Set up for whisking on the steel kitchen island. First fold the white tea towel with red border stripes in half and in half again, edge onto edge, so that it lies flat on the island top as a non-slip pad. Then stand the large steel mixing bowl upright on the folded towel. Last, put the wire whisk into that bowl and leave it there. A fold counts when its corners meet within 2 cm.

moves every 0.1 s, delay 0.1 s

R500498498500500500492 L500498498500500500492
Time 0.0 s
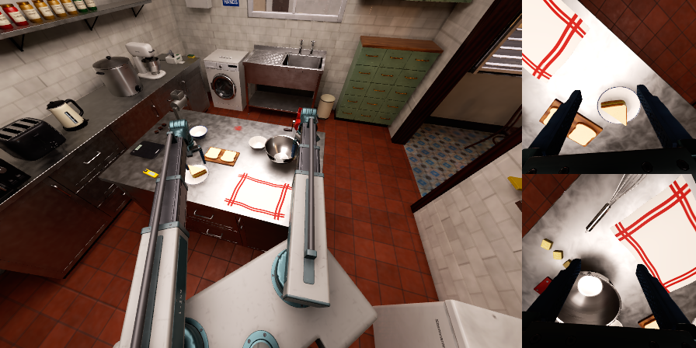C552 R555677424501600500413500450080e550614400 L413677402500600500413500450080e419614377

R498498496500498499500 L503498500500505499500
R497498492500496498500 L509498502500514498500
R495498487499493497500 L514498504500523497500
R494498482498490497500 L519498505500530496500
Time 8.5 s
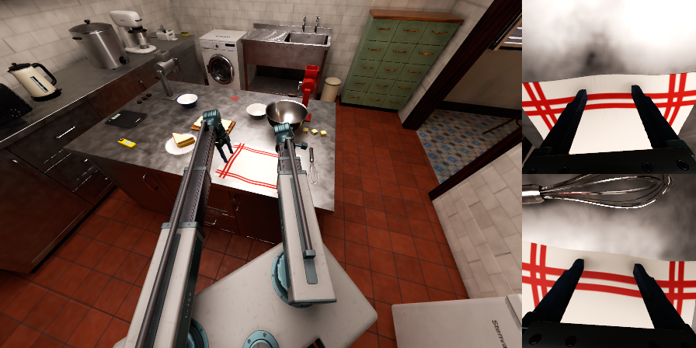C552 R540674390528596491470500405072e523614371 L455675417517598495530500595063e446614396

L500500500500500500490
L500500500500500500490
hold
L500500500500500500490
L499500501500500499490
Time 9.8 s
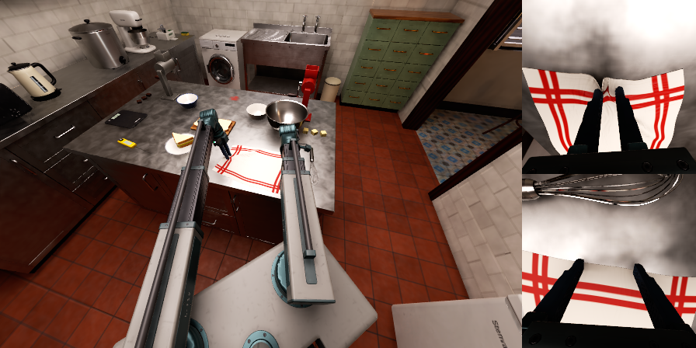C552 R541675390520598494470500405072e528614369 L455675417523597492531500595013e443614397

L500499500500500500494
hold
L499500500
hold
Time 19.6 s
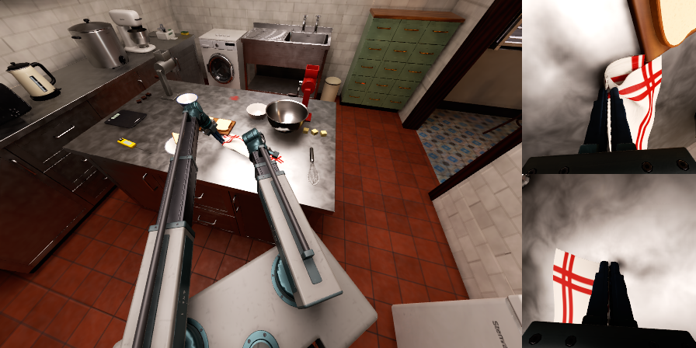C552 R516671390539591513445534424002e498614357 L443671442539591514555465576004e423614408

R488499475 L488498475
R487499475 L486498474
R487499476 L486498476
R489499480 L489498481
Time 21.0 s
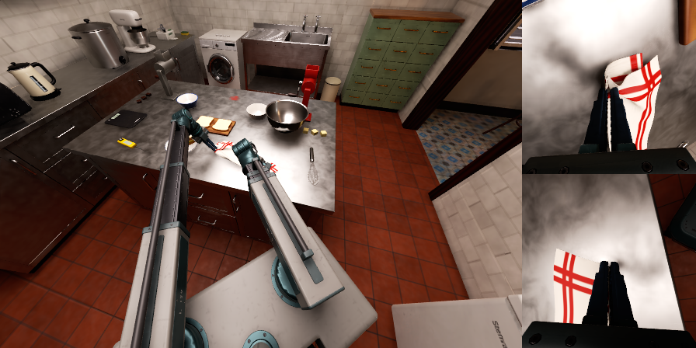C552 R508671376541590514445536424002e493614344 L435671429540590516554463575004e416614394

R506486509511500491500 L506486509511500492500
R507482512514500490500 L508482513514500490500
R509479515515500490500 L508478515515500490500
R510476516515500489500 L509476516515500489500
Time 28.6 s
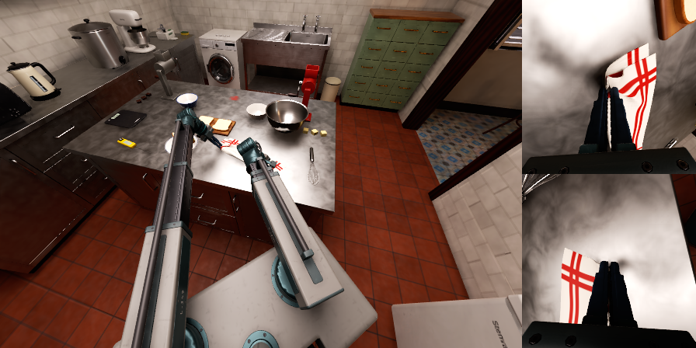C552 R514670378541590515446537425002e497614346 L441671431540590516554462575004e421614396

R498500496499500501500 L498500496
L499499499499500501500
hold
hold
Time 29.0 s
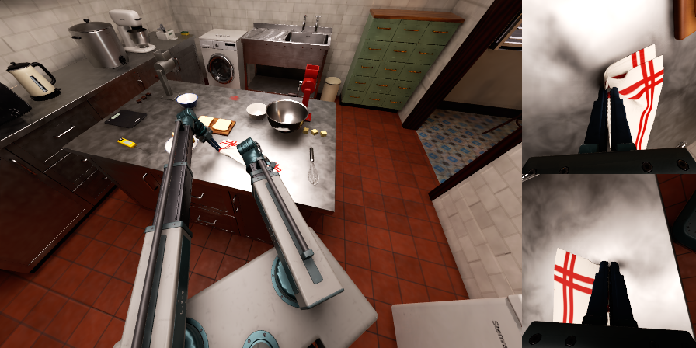C552 R513671377540591513445535424002e497614346 L440671429539591513555466577004e421614396

hold
R499499499500500500534 L500498499501501500533
R499499498
R499499497 L499498498
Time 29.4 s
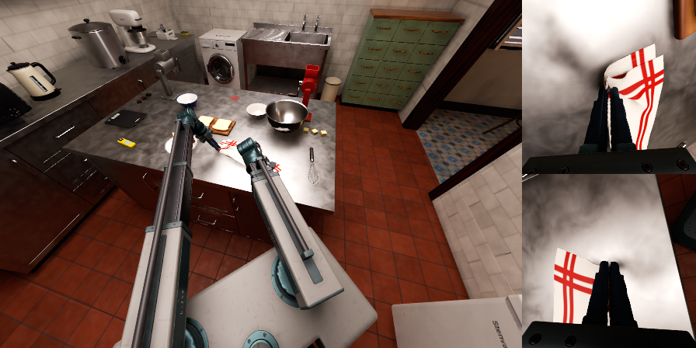C552 R512671377540591513445535424002e496614346 L440671429539591514555465576004e421614396

R498499497 L498498497
R497499496 L498498496
R497498495 L497498494
R494498492 L493497491501500499500
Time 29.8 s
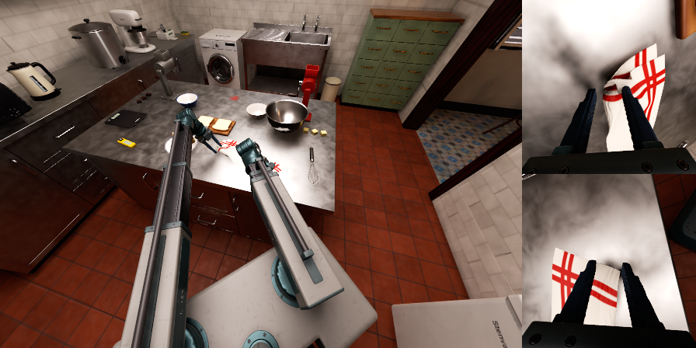C552 R511671376540591513445535424036e496614344 L439671428539591514555465576037e420614395

R489497489501500499500 L489496489502500499500
R485495488504500498500 L485495489503500498500
R484493489505500497500 L484493489505500497500
R485493491505500496500 L485492491506500496500
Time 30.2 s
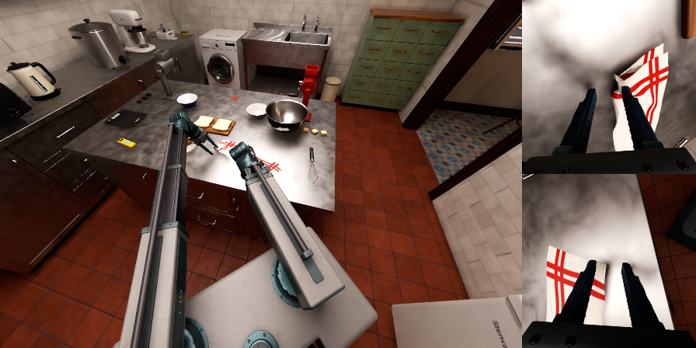C552 R506670371542589517446540426036e490614338 L433670424542589518554460574037e414614388

R487493494505500496500 L487492493505500496500
R492495496504500498500 L492494497503500497500
hold
hold
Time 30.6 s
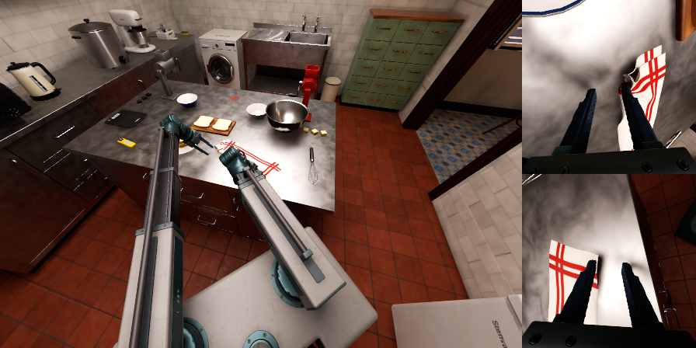C552 R502668370546586522448546428036e486614335 L429668422546586522552454572037e408614384

hold
hold
R500493499e500495502 L500493499e501495500
R500485499e500487501 L500485499e501487500
R500477499e499480501 L501477499e500480499
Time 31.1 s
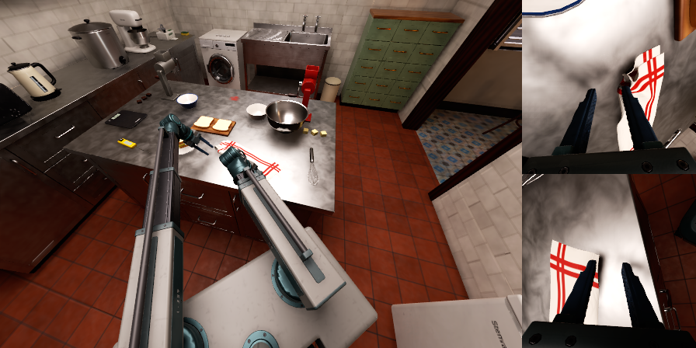C552 R502668370545586521448545428036e486614335 L429668422545586522552454572037e408614384

R500473499e498478501 L501473499e499478498
R500472499e498477500 L500471499e498477498
R501474499e499478501 L500473499e499478499
R501479499e501480502 L500479499e502480500
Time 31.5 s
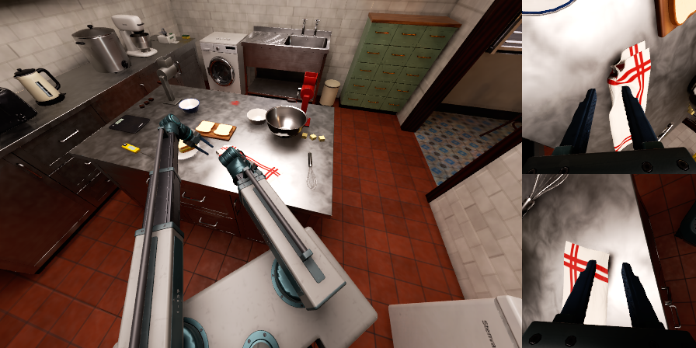C552 R502668370546586522448546428036e486614335 L430668422546586523552453572037e408614384

R500488499e501489502 L501488499e502489500
hold
hold
hold
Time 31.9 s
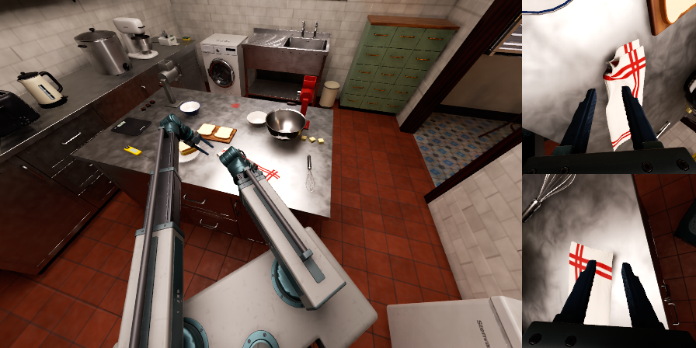C552 R502668370545586521448545428036e486614335 L430668422545586522552454572037e409614384

hold
R502503506494493502524 L501502503500499503476
R503508513487486504500 L503505508499498507500
R503511520482480507500 L506508512498496510500
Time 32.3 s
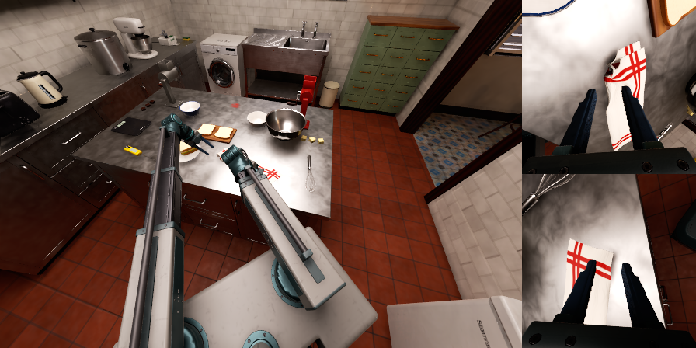C552 R503670373541589517454537419037e489614340 L430670424541589522553457573037e412614386

R503512523480475510500 L506509514497495512500
R504510525480472512500 L507509515497495513500
R505508525481471513500 L507507515497495513500
R504505525482471514500 L506505515497495513500
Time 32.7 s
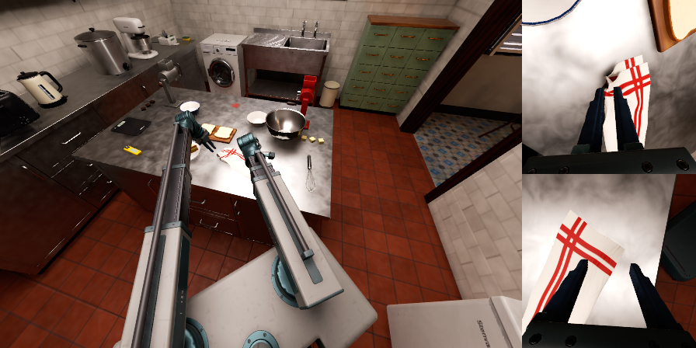C552 R504675383522598501487504401060e498614359 L433674431522595520554471579013e424614393

R504502524484471515500 L506504515498495513500
R504499525486470516500 L506502515498495514500
R504496525488470518500 L507501515498495514500
R504494524489470520500 L507499516498495513500
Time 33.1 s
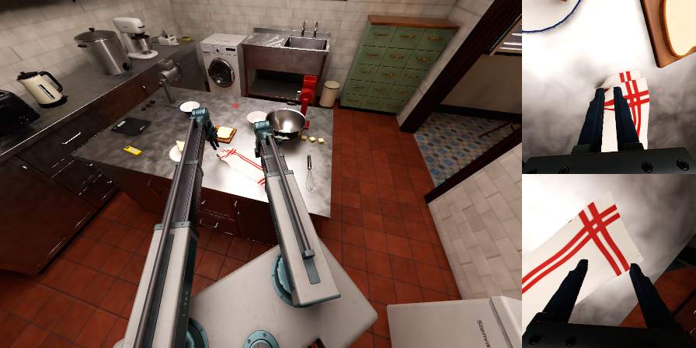C552 R506676395500599484532485407060e509614380 L436676438501598518553484583013e437614402

R504491524491471521500 L506497515499495513500
R504488524493472521500 L506496515499495513500
R504486524494473522500 L506494514499495513500
R503487519496478519500 L505494512499496511500
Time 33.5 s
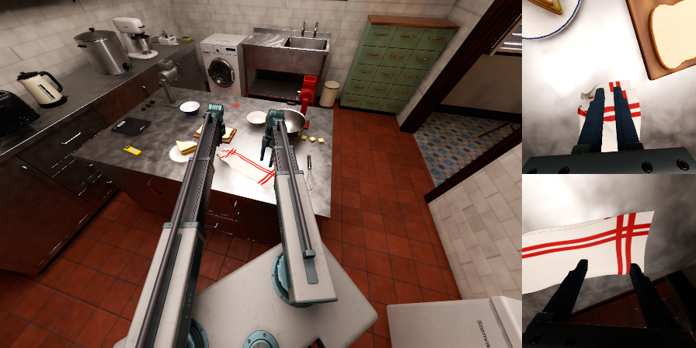C552 R508672405480592468571491430060e521614401 L438675445481597515548496588013e451614410

R502489513498484514500 L504495508500498507500
R501493505499491508500 L501496503500499504500
hold
hold
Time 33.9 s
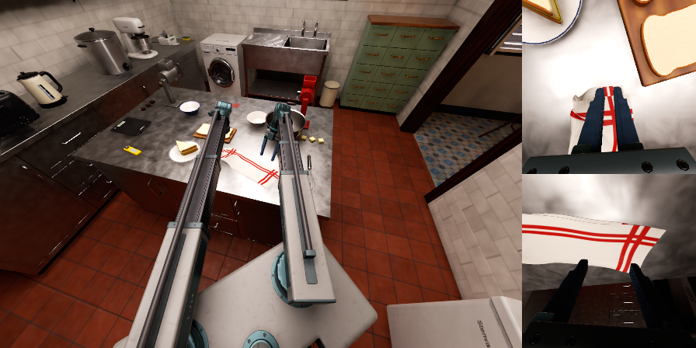C552 R508670409472588462582501443060e525614408 L439674447473595514546500589013e456614413

R499498499
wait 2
R500500498 L500500499
R500506498e500508500 L500506499e499508500
R500515499e499516500 L499515499e499516501
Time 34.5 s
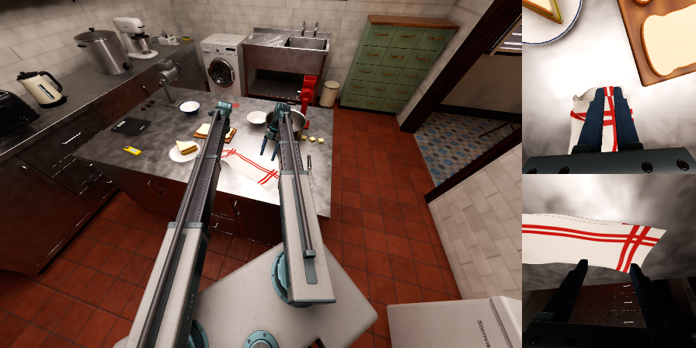C552 R508670409473588462582500442060e525615408 L439674448474595514546500589013e456615413

R499522499e498522499 L499522499e498522501
R499525499e498523498 L500525498e497523501
R500525499e498522498 L500524498e498522501
R500521499e500522501 L500521499e500522500
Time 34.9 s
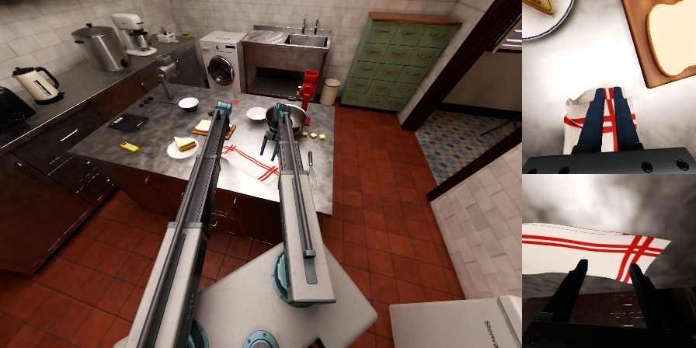C552 R508670409473589462582500442060e525615408 L439674447474596513546500589013e455615413

R500514499e501517502 L500514499e501517500
hold
hold
R499496498
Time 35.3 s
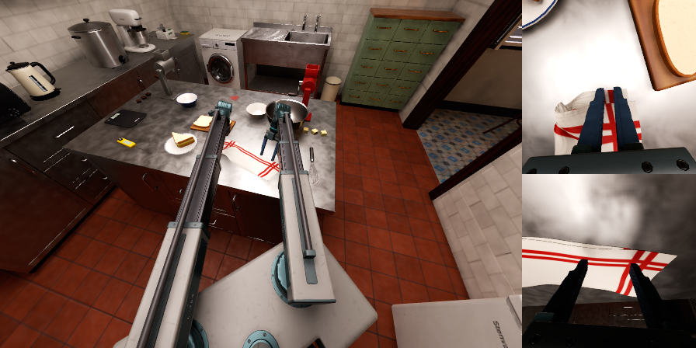C552 R508670409473588462582500442060e525614408 L439674447474595514546500589013e456614413

hold
L499498499
L499498499500500499500
L499500499499499497500
L499500499498499496500
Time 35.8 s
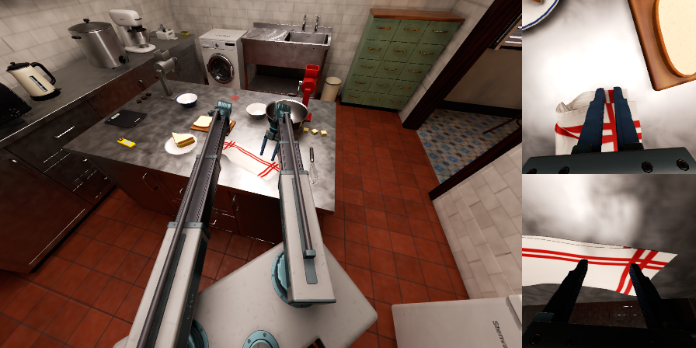C552 R508670409473588462582500442060e525614408 L439674447475596514546500589013e455614414

L499500499498500496500
L500500499499500496500
L500500499499500497500
hold
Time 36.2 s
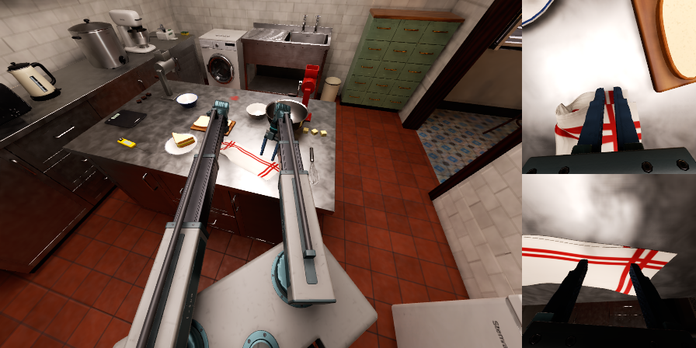C552 R508669410473588462582500442060e525614409 L439675448480597511546499589013e452614416

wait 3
R500499500
hold
hold
L501499503499503499500
L502499507499507499500
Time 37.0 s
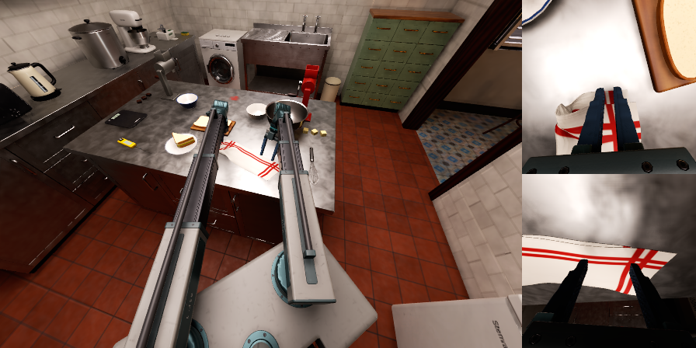C552 R508669410473588462582500442060e525614409 L439675448480597511546500589013e452614417

L502499510500508500500
L502499510501507500500
L502499508501506500500
L501499505501505500500
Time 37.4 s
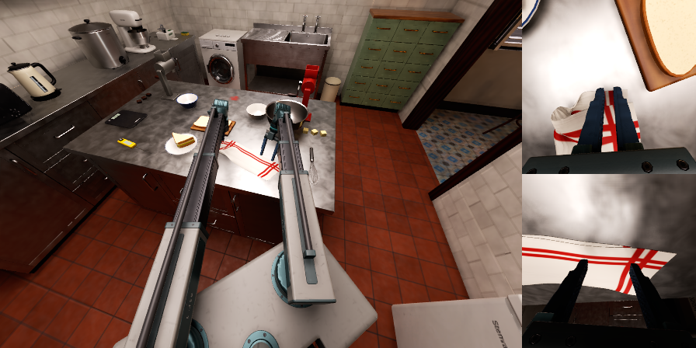C552 R508669410473588462582500442060e525614409 L440675452482598512555500583012e452614419

hold
hold
hold
hold
L500496501503500504500
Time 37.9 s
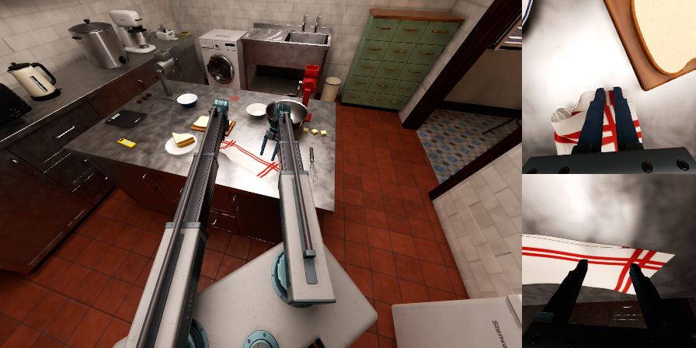C552 R508669410473588462582500442060e525614409 L440675452482598513558500582013e452614419

L501493500507500509522
R500499499 L504487496509498514500
L507483491510495515500
L510487486507492510500
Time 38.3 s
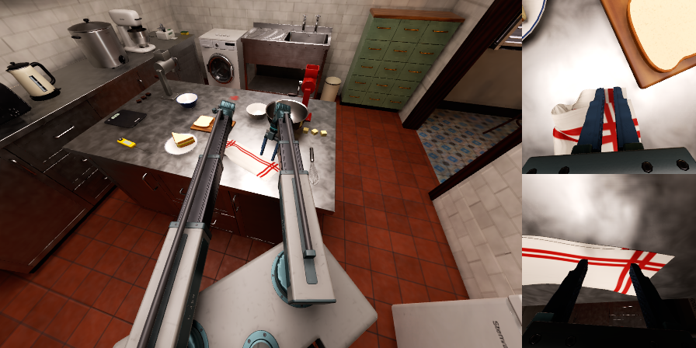C552 R508670410473588462582500442060e525614408 L442671451465591523555500583013e463614411

L512495483502491502500
L509503486497494495500
L505508492494497489500
L502509496494498488500
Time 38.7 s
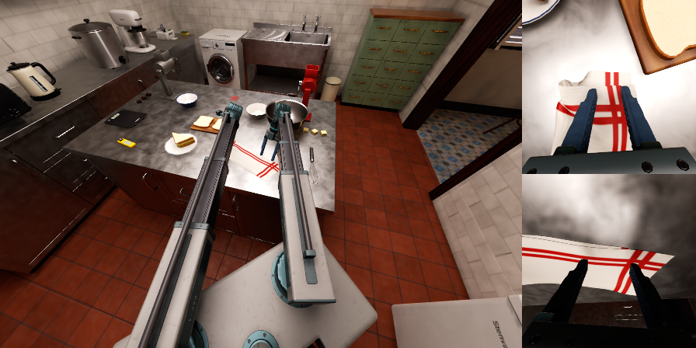C552 R508670410473588462582500442060e525614408 L446672446467593518547500588035e465614409

L501506498495499490500
L500503498496500493500
L499501499498500495500
L500500499499500497500
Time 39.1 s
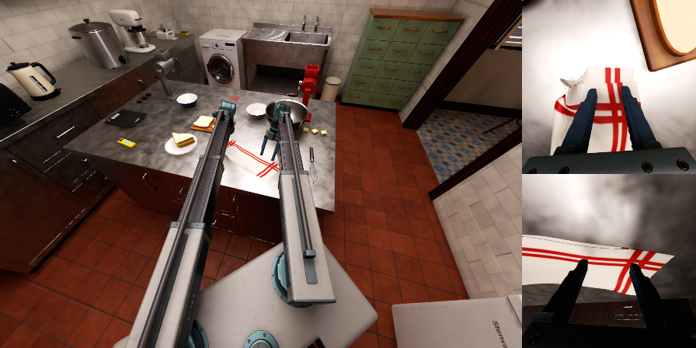C552 R508669410473588462582500442060e525614409 L446675446478597512546499589035e459614413

hold
hold
hold
L496500500499503500500
L493500500499506500500
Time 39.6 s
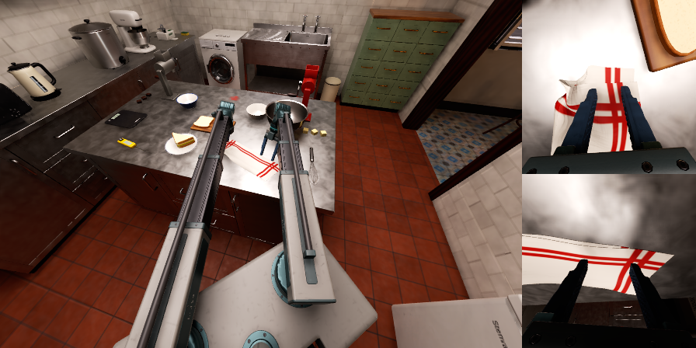C552 R508669410473588462582500442060e525614409 L446675446479597512548499588035e458614414

L490499501500506500500
L488499501500506500500
L487499502500506500500
L488499502500506501500
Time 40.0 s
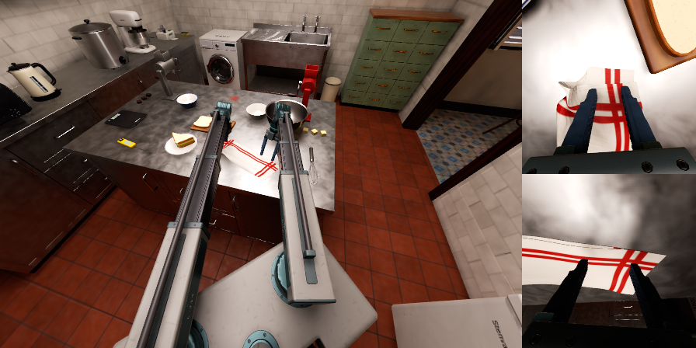C552 R508669410473588462582500442060e525614409 L442675447481597514555499583034e454614413

L492499501500504501500
hold
L496499500
hold
hold
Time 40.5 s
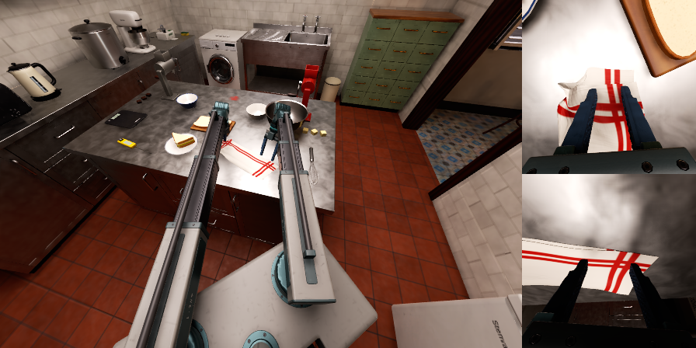C552 R508669410473588462582500442060e525614409 L441675447481597514558499581034e453614413

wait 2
L497497500502500504500
L497494500506499508516
L500490500510496509500
L503487498514492506500
